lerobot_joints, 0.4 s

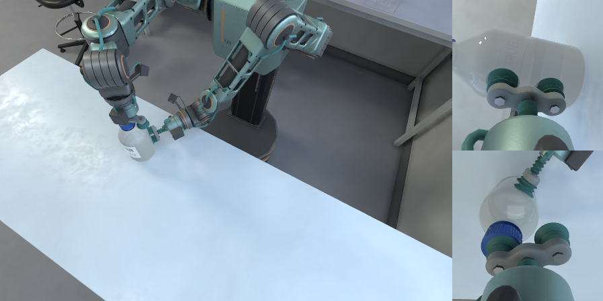R joints 126 -13 7 40 -27 -85 23, 676 -45 1064, -1 1 -100, -31 95 1, 0. L joints 128 -11 21 105 -15 60 66, 647 -51 963, 86 -50 -8, -7 5 -100, 0. Torso joints 575. Camera 887 325 1589, -45 -20 -87, -49 87 5
{"right_j1.pos": 125.9, "right_j2.pos": -12.8, "right_j3.pos": 7.2, "right_j4.pos": 40.0, "right_j5.pos": -26.6, "right_j6.pos": -84.6, "right_j7.pos": 22.8, "right_grip.pos": 0, "left_j1.pos": 127.7, "left_j2.pos": -11.0, "left_j3.pos": 21.3, "left_j4.pos": 104.9, "left_j5.pos": -14.5, "left_j6.pos": 60.2, "left_j7.pos": 65.5, "left_grip.pos": 0, "t1.pos": 574.7}

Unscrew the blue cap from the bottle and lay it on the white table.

{"right_j1.pos": 124.4, "right_j2.pos": -10.2, "right_j3.pos": 4.3, "right_j4.pos": 37.6, "right_j5.pos": -51.5, "right_j6.pos": -86.1, "right_j7.pos": -6.6, "right_grip.pos": 0, "left_j1.pos": 127.7, "left_j2.pos": -10.7, "left_j3.pos": 21.5, "left_j4.pos": 105.2, "left_j5.pos": -14.7, "left_j6.pos": 60.6, "left_j7.pos": 65.7, "left_grip.pos": 0, "t1.pos": 574.2}
